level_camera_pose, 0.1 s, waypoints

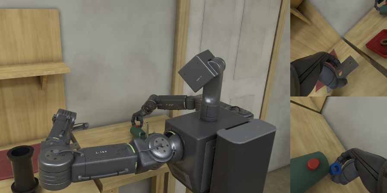R -23 744 1502, 0 100 0, -79 0 61, 28, tips 13 18 104, 20 59 106, 5 58 105, -8 34 52, -17 33 47. L -317 625 1040, 0 100 0, 47 0 -88, 34, tips 13 -15 104, 20 -62 105, 6 -62 105, -9 -36 47, -18 -35 43. Base. Camera 777, 1 35 94, 100 -3 0
R494686626500600500421500561028t500500500i500500500m500500500r500500500l500500500 L421656510500600500547500412034t500500500i500500500m500500500r500500500l500500500 B500500500

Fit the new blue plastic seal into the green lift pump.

R497666619500600500429500571013t502521495i498488497m500491497r500500498l500500498 L421656510500600500547500412020t502470490i499516496m499516495
